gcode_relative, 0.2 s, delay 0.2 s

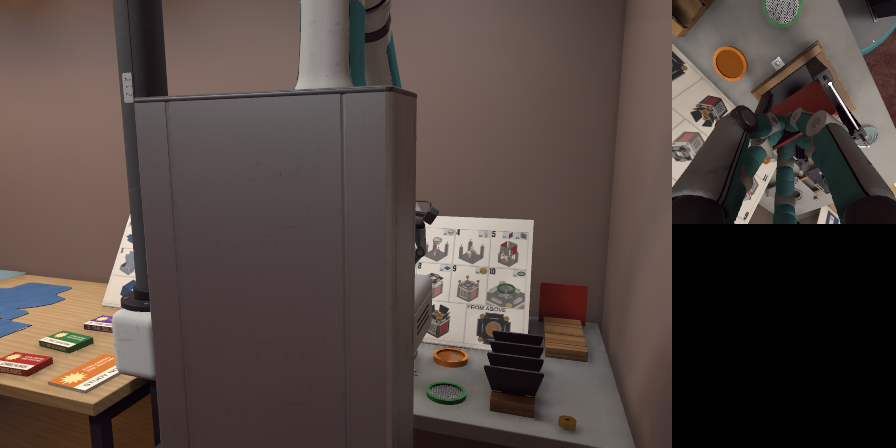R 389 1 1003, 2 -3 -100, 2 100 -3, 11, tips 0 -11 145, 10 -3 147, 8 13 147, -7 13 147, -8 -2 149. Base. Camera -557 -240 1262, 92 36 -17, 36 -93 -1

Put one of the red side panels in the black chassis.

G91 G1 X0.0 Y0.0 Z-22.9 A0.0 B0.0 C0.0 S0.0
